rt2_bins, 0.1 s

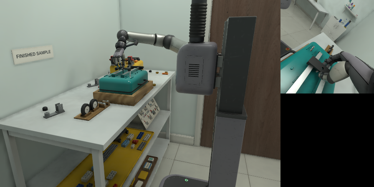R 474 -142 929, -14 0 -99, 6 100 -1, 19, tips 13 22 104, 21 53 106, 6 54 105, -8 36 47. Base. Camera -35 922 1153, 33 -89 -31, -94 -35 -1

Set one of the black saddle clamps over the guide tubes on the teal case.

0 128 128 127 128 128 128 242 128 128 128 128 128 128 128 128 128 128 128 128 128 128 128
